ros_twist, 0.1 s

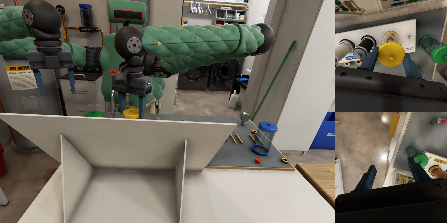R 681 55 1109, 1 0 -100, -71 71 0, 74. L 661 304 1061, 0 -1 -100, -13 -99 1, 56. Base. Camera 1135 521 1314, -88 -19 -43, -24 97 6

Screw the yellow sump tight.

right_twist: {linear: {x: 0.000, y: 0.000, z: 0.000}, angular: {x: 0.00, y: 0.00, z: 0.00}}
right_gripper: {position: 0.074}
left_twist: {linear: {x: 0.000, y: 0.000, z: 0.000}, angular: {x: 0.04, y: 0.00, z: -0.02}}
left_gripper: {position: 0.067}
cmd_vel: {linear: {x: 0.000, y: 0.000}, angular: {z: 0.00}}
